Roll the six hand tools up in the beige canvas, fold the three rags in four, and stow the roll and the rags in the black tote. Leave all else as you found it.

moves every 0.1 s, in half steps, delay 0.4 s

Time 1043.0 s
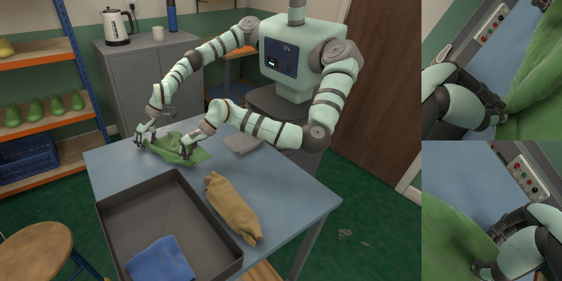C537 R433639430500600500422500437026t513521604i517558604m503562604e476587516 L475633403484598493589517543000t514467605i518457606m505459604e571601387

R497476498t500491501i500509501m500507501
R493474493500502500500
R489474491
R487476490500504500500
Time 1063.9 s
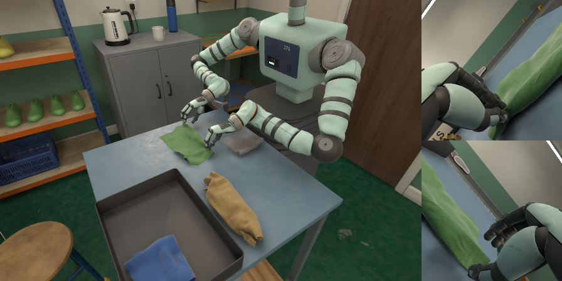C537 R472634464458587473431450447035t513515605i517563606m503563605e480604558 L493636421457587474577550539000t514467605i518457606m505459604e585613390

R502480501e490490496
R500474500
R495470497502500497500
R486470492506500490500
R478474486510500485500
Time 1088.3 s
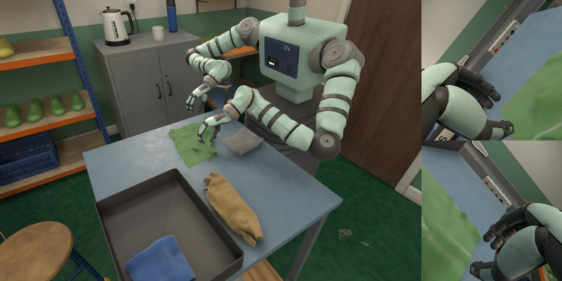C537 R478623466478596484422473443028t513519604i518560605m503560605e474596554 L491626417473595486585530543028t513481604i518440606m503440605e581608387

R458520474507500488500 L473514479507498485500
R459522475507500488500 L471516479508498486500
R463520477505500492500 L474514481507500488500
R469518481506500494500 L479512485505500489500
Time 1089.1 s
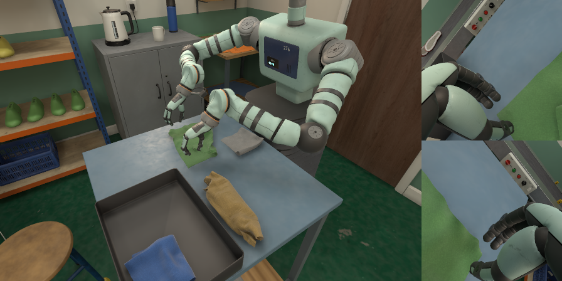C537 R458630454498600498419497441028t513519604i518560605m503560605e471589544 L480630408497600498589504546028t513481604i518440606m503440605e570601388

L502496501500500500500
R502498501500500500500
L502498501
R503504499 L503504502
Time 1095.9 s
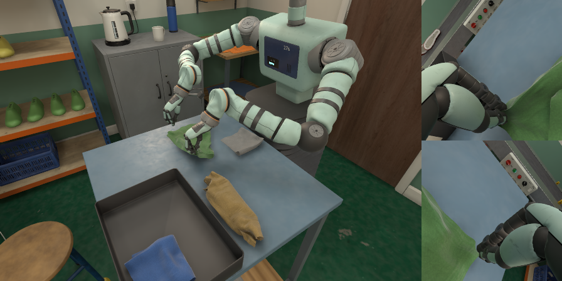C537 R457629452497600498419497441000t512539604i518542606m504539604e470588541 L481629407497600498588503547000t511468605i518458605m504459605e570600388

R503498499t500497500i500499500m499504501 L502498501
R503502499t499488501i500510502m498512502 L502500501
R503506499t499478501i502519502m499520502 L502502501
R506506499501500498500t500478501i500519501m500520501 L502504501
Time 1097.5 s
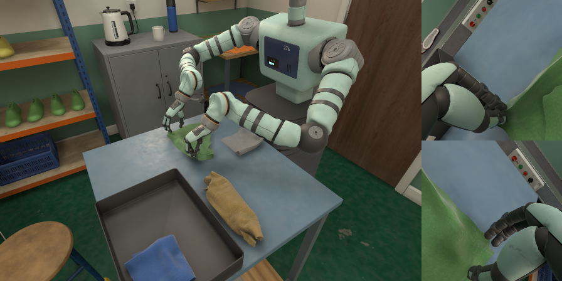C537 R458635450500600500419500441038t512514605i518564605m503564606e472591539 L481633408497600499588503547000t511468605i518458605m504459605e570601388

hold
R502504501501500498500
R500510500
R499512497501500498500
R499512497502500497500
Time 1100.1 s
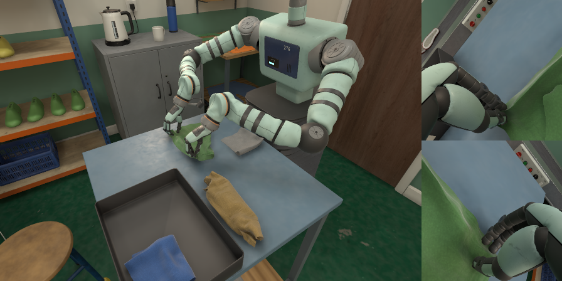C537 R458639449502600501419503441014t513526604i518553605m504551605e472592538 L481633407497600498588503547000t511468605i518458605m504459605e570601388

Rt500504500i500497501m500496501
Rt500505500i500497501m500496501
Rt500506500i500496500m500495500
Rt500507500i500494500m500494500
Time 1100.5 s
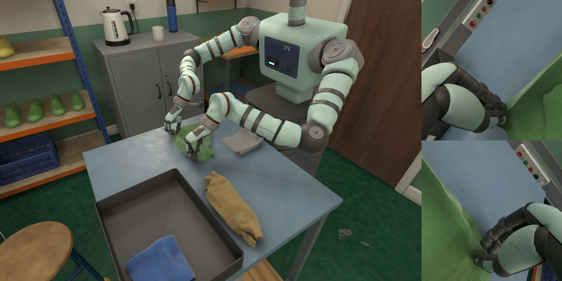C537 R458639449502600501419503441006t513530604i518549605m504546605e472592538 L481633407497600499588503547000t511468605i518458605m504459605e570601388

Rt500503499i500494499m500499499
Rt500508498i500497499m500498499
Rt501519494i499492497m500494497
Rt502528489i498486494m501491496
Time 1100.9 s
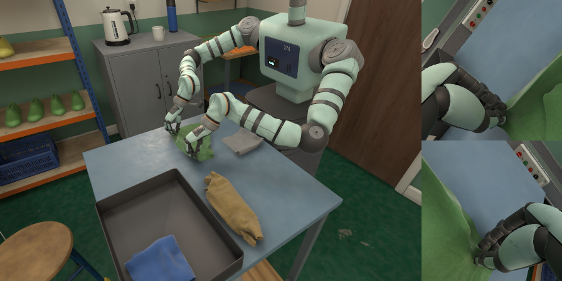C537 R458639449502600501419503441002t513530606i518546606m504543606e472592538 L481633407497600498588503547000t511468605i518458605m504459605e570601388

Rt503534484i498481491m501489494
Ri497482491
hold
hold
hold
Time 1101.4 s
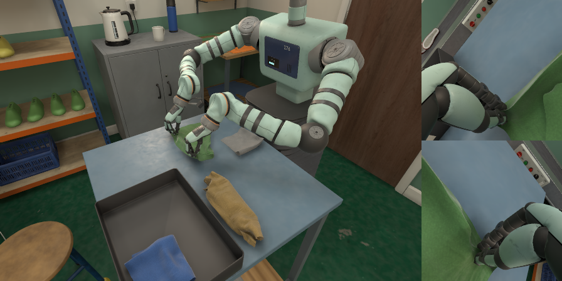C537 R458639449502600502419503441000t514531606i520543606m504543606e472592538 L481633407497600498588503547000t511468605i518458605m504459605e570601388

R500504500
hold
hold
hold
R500504500
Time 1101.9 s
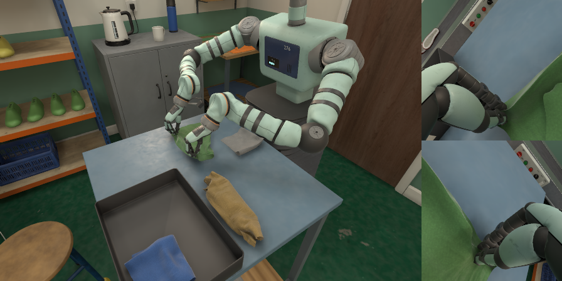C537 R458639449503600502419503441000t513531606i517543606m505543606e472592538 L481633407497600498588503547000t511468605i518458605m504459605e570601388

hold
hold
R500504500
hold
R498504499
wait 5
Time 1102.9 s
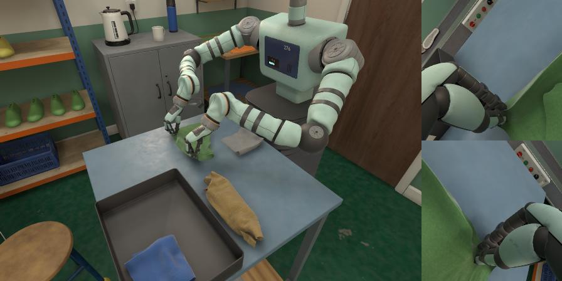C537 R457639449503600502419503441000t513531606i517543606m505543606e472592537 L481633407497600498588503547000t511468605i518458605m504459605e570601388

R499502502
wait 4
R501494503 L501494503
R501486503499500502500 L501490503
R502478501498500503500 L503486502
R503470502497500505500 L505484503
R505468503 L505484503
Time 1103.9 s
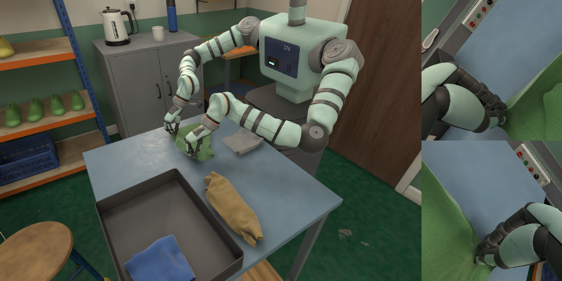C537 R457639449503600502419503441000t513531606i517543606m505543606e472592537 L481633407497600498588503547000t511468605i518458605m504459605e570601388

R505468503498500503500 L505484503
R502468504498500503500 L503484502
R502470504498500503500 L503484502
R503476502498500503500 L503486502
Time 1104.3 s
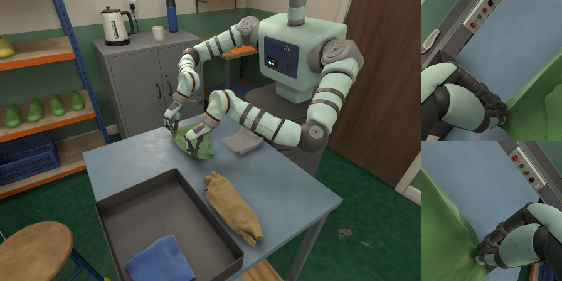C537 R457634449500600500419500441000t513531606i517543606m505543606e472591538 L481630408497600498588503547000t511468605i518458605m504459605e570601388

R503482502 L503488502
R502488501
hold
hold
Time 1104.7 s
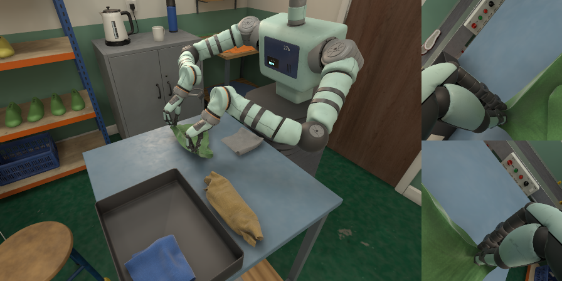C537 R457628450497600498419497441000t513531606i517543606m505543606e471588539 L482627408497600499588503547000t511468605i518458605m504459605e570599387

hold
R505490503499500502500 L505488503499500502500
R507480507498500503500 L508478505
R509468508498500503500 L512466507498500503500
R513460510498498503500 L514458511497500505500
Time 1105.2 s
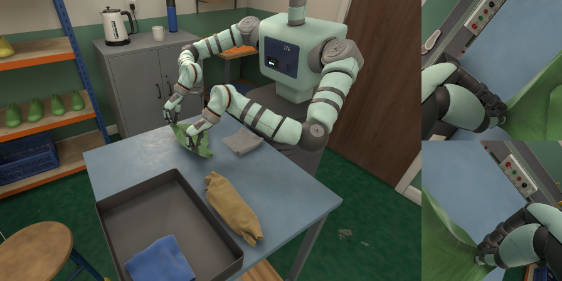C537 R457627449497600498419497441000t513531606i517543606m505543606e470587539 L482627408497600499588503547000t511468605i518458605m504459605e570599387

R516452512497498505500 L517450515497500505500
R515446514494500506500 L520444517497500505500
R517444515494500506500 L520440517496500507500
R517444515496498507500 L519440514496500507500e493474489
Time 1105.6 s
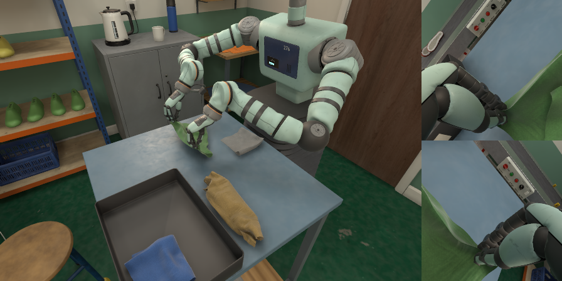C537 R458623450496600497419495441000t513531606i517543606m505543606e470586540 L483623409495600497588505546000t511468605i518458605m504459605e570598386

R515444517497498505500e492466509 L518442516499500506500
R515444517497500505500 L517442518499500506500
R515444517497500505500 L515442517497500505500
R514442518497500505500 L515440517497500505500
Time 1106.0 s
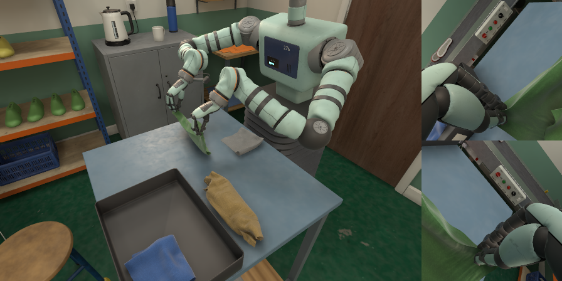C537 R462611454491599493420488441000t513531606i517543606m505543606e468580544 L487610412490599494588512546000t511468605i518458605m504459605e569593384

R514442518497500505500 L514440518497500505500
R514442518498500503500 L516442519498500503500
R514442518498500503500 L516442519498500503500
R514444518497500505500 L514442518497500505500
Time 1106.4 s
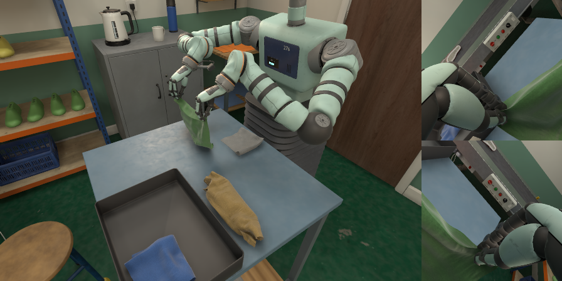C537 R465599457487599490421483441000t513531606i517543606m505543606e467572546 L490597416485599492587517546000t511468605i518458605m504459605e567586382

R514450516497500505500 L514446516497500505500
R512456515498500503500 L512454515498500503500
R510466511499500502500 L510466511499500502500
R506476506499500502500 L507478507499500502500
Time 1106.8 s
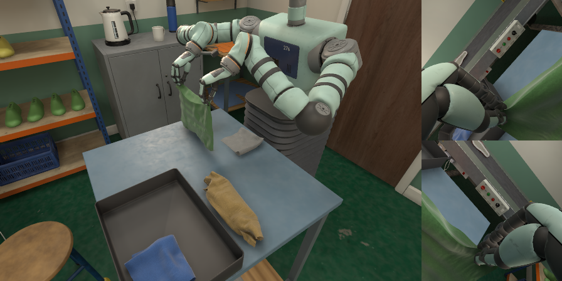C537 R467588460484598488422480441000t513531606i517543606m505543606e466566548 L493586419482598491587520546000t511468605i518458605m504459605e564579382

L504488505
R503494502
hold
hold
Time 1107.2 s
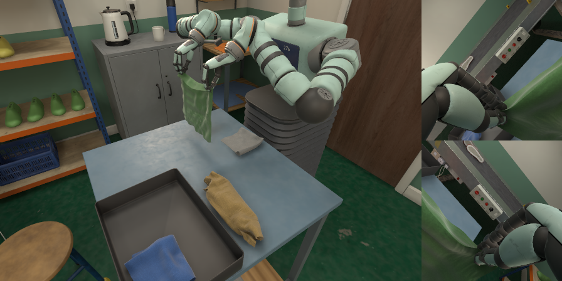C537 R469579464481597486422476442000t513531606i517543606m505543606e466559550 L495577422479597489586524545000t511468605i518458605m504459605e562570381

hold
hold
R503498499
hold
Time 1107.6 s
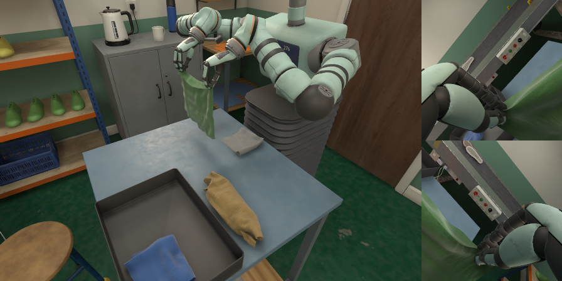C537 R469577464481597486423476442000t513531606i517543606m505543606e466558550 L495576423479597489586524545000t511468605i518458605m504459605e562569381

R503498499
hold
hold
hold
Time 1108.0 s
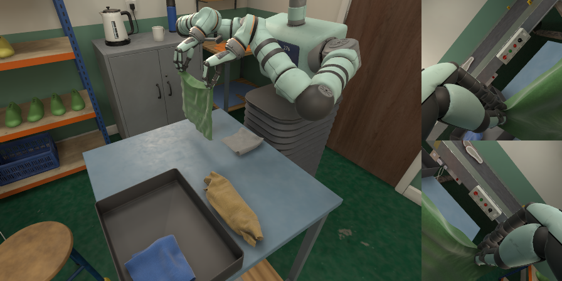C537 R469577464481597486423476442000t513531606i517543606m505543606e466558550 L495576423479597489586524545000t511468605i518458605m504459605e562569381

hold
hold
hold
hold
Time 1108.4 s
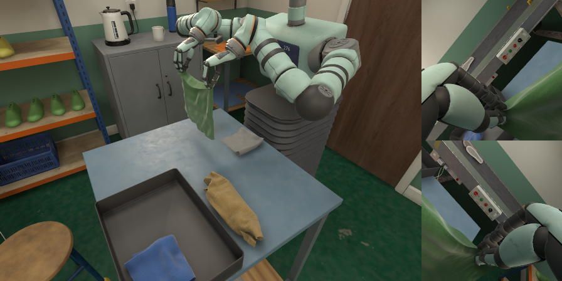C537 R469578464481597486423476442000t513531606i517543606m505543606e466558550 L495576423479597489586524545000t511468605i518458605m504459605e562569381

hold
hold
hold
hold
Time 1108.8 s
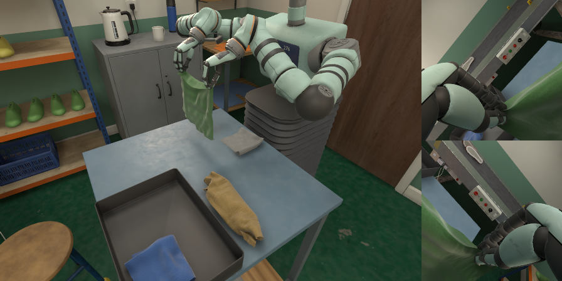C537 R469578464481597486423476442000t513531606i517543606m505543606e466558550 L495576423479597489586524545000t511468605i518458605m504459605e562569381

hold
hold
hold
hold
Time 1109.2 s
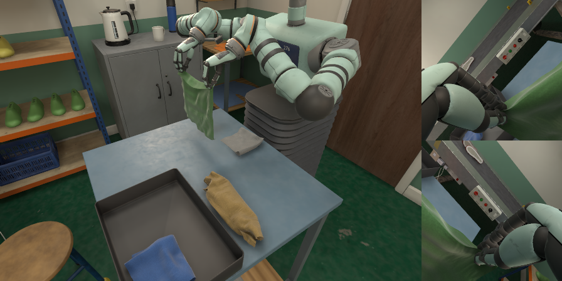C537 R469578464481597486423476442000t513531606i517543606m505543606e466558550 L495576423479597489586524545000t511468605i518458605m504459605e562569381

hold
hold
hold
hold
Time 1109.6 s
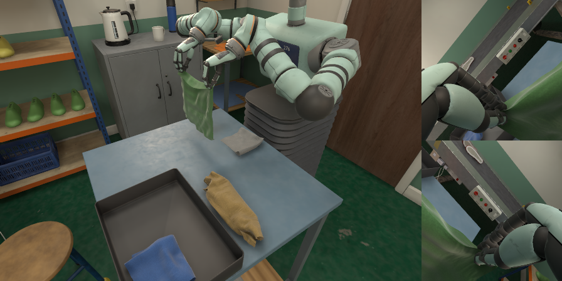C537 R469578464481597486423476442000t513531606i517543606m505543606e466558550 L495576423479597489586524545000t511468605i518458605m504459605e562569381

hold
R507504504 L508504503e501516503
R512514507501500498500 L511514505501500498500
R516522508 L515522510
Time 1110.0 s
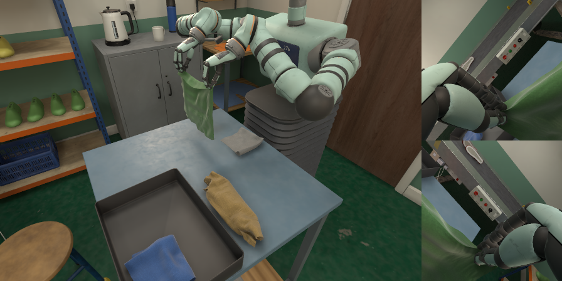C537 R469578464481597486423476442000t513531606i517543606m505543606e466558550 L495576423479597489586524545000t511468605i518458605m504459605e562569381

R516528508502500497500 L517528511502500497500
R510530506 L510530506503500495500
R502530501502500497500 L502530501
R488532493503500495500 L488532493502500497500
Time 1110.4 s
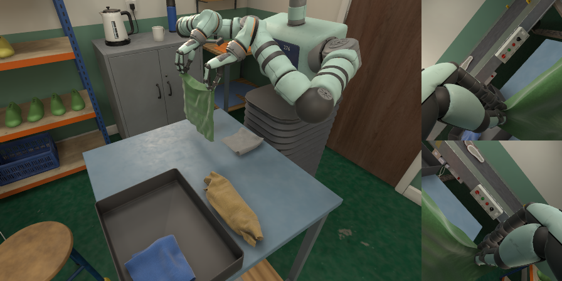C537 R471580465481597486422477441000t513531606i517543606m505543606e466559551 L496578423480597489586523545000t511468605i518458605m504459605e562570381

R476534485505500496500 L475536484503500495500e499550513
R471536479505500496500 L468538480503500495500e498552515
R466536479503500495500 L467538477503500495500e500544514
R468534480502500497500 L467536477503500495500
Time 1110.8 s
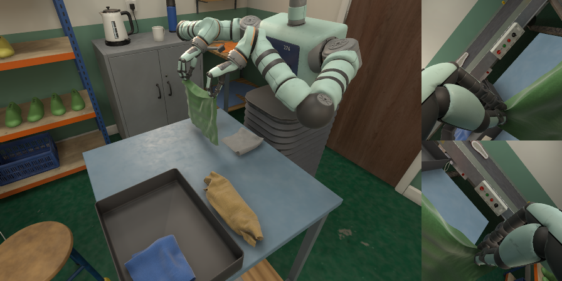C537 R471589465484598488422480441000t513531606i517543606m505543606e466564551 L496587423483598491587520546000t511468605i518458605m504459605e564577381

R469534481502500497500 L468534480502500497500
R469536481503500495500 L468536480502500497500
R468534480502500497500 L467536477502500497500
R466536479502500497500 L467538477502500497500
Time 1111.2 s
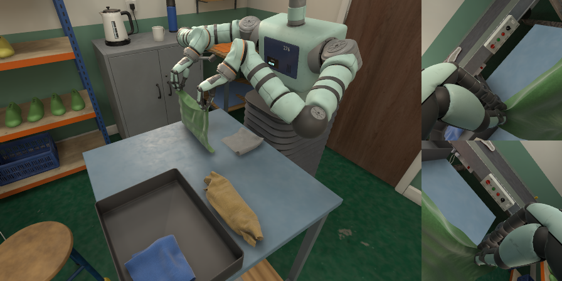C537 R464596461488599491421485440000t513531606i517543606m505543606e466569549 L490595419487599493588515546000t511468605i518458605m504459605e563584383

R468536480502500497500 L468536480502500497500
R469534481502500497500 L468536480502500497500
R469534481502500497500 L468536480502500497500
R469534481502500497500 L469534478502500497500
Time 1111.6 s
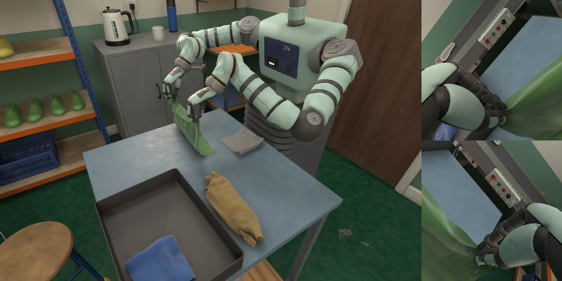C537 R457605456491599494421489440000t513531606i517543606m505543606e467575546 L482603414491599495588510546000t511468605i518458605m504459605e563589386

R469532481 L469532481501500498500
R469530481503500499500 L469532481501500498500
R471530482 L471534479
R471530482501500498500 L469534481500500500500
